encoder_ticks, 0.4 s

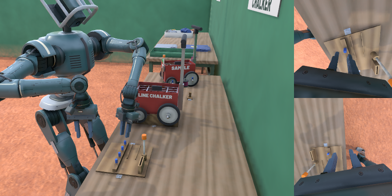R joints 77 68 -79 112 -100 91 104, 426 -330 942, 6 -6 -100, -87 -50 -2, 38. L joints 96 -5 -128 75 -62 45 146, 445 -89 828, -5 -21 -98, 98 -18 -1, 26. Torso joints 399. Base. Camera 1085 -942 1459, -48 79 -38, 86 52 0
2920,2820,1152,3320,910,3081,3226,38,3143,1994,597,2899,1338,2566,3708,26,399,0,0,2048

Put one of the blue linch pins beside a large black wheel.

2920,2820,1152,3320,910,3081,3226,38,3134,1988,590,2893,1332,2554,3718,26,399,0,0,2048
